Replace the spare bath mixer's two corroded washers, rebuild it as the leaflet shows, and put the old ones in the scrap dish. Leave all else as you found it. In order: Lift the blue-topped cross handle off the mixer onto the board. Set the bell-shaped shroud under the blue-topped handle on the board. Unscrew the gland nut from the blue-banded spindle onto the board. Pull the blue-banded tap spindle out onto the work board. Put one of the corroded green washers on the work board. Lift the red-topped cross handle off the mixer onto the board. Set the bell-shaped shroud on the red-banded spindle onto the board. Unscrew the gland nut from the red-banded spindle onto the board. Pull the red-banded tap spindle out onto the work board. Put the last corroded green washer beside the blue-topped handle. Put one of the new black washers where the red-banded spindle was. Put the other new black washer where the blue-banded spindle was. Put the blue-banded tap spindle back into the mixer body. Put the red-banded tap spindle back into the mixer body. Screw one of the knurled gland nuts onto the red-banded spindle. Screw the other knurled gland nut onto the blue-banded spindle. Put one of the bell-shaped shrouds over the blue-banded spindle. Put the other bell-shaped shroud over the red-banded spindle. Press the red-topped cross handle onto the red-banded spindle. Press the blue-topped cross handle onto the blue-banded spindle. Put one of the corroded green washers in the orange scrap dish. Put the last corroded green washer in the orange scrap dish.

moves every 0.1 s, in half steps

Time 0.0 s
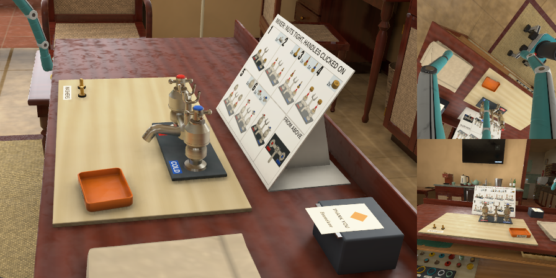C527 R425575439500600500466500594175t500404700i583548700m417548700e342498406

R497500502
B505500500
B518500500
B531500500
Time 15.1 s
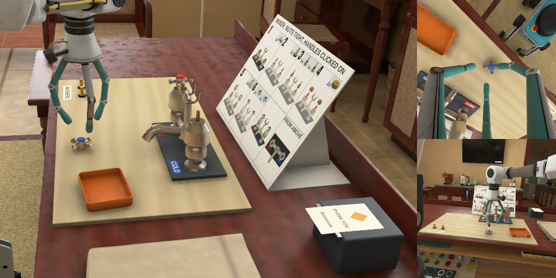C527 R439631530501600500458500591058t500464699i530517699m470517699e407547448

R595416479498528501500
R603424479498528501500m499501500
R609432477500526500500
R610438476500526500500
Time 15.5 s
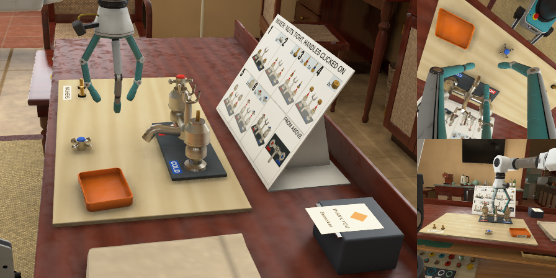C527 R457617526500600500474500597065t500461700i534519699m467519700e411542450

R614446474500526500500
R616452474499528498500
R619462475499528498500
R619472475499526498500
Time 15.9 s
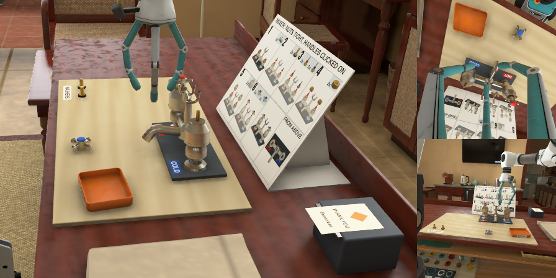C527 R479608521499600500491500600065t500461700i534519699m466519700e417539457

R612492475500526497500
R600512478499526496500
R569530483498528497500
R537538491498526497500
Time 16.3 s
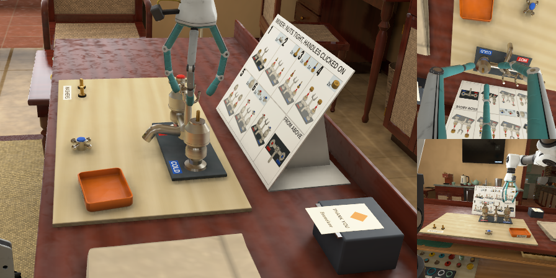C527 R497608517499600501508499600065t500461700i534519699m466519700e423537468

R512532496499518498500
hold
R498506501
hold
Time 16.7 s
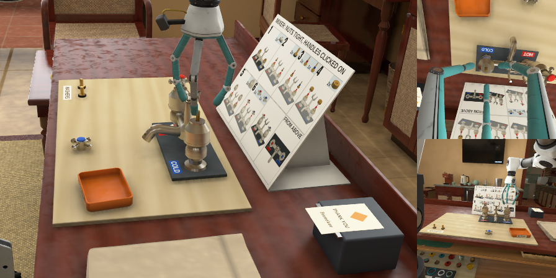C527 R499612517499600500516500599065t500461700i534519699m466519699e423538469

hold
hold
R497526502499500498500
R497552502
R497574502
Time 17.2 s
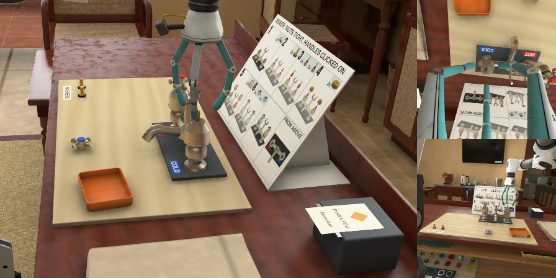C527 R499616517500600500515500599065t500461700i534519699m466519699e423540470

R497576500
R497564500
R496546501
R498524501
